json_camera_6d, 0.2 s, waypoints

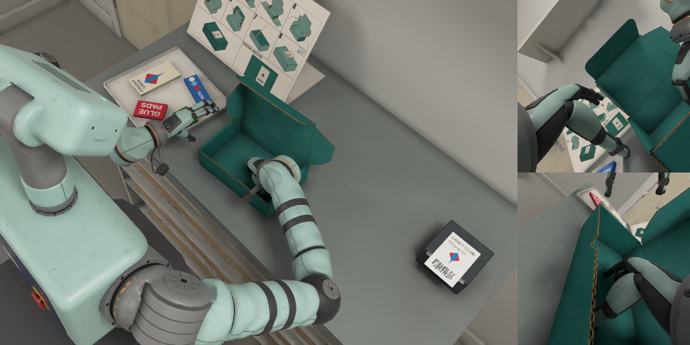R -9 23 1280, -4 51 86, -37 -81 46, 54, tips 15 -8 102, 13 82 106, 5 37 62. L -137 -120 1225, 53 0 85, -58 73 36, 81, tips 13 11 103, 18 -90 104, 3 -90 105. Base. Camera 1110, 4 -53 -85
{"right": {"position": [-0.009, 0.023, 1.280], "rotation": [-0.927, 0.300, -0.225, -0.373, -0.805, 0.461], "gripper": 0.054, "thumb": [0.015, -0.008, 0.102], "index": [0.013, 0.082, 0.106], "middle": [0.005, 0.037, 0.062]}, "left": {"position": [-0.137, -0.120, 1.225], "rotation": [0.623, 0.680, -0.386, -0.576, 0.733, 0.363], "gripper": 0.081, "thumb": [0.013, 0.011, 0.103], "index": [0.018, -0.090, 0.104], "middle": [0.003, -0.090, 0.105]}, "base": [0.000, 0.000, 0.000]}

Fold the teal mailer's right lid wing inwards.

{"right": {"position": [-0.008, 0.010, 1.258], "rotation": [-0.929, 0.296, -0.225, -0.369, -0.804, 0.467], "gripper": 0.050, "thumb": [0.018, -0.006, 0.103], "index": [0.015, 0.077, 0.106], "middle": [0.005, 0.037, 0.062]}, "left": {"position": [-0.124, -0.113, 1.224], "rotation": [0.557, 0.731, -0.393, -0.652, 0.679, 0.337], "gripper": 0.080, "thumb": [0.013, 0.011, 0.103], "index": [0.018, -0.089, 0.104], "middle": [0.003, -0.089, 0.105]}, "base": [0.000, 0.000, 0.000]}
